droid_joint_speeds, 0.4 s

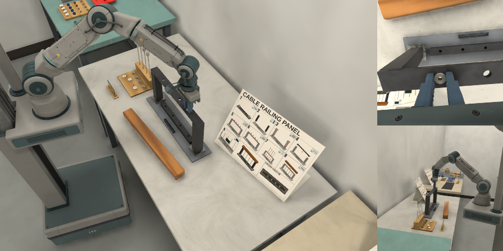R joints 0 49 -34 79 29 61 -53, 628 -213 233, 0 0 -100, -23 97 0, 18. Torso joints 604. Base. Camera 350 -1079 1220, 19 60 -77, 95 -31 0

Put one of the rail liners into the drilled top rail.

[0.00, 0.00, 0.00, 0.00, 0.00, 0.00, 0.00, 0.70, 0.000, 0.000, 0.000, 0.000]
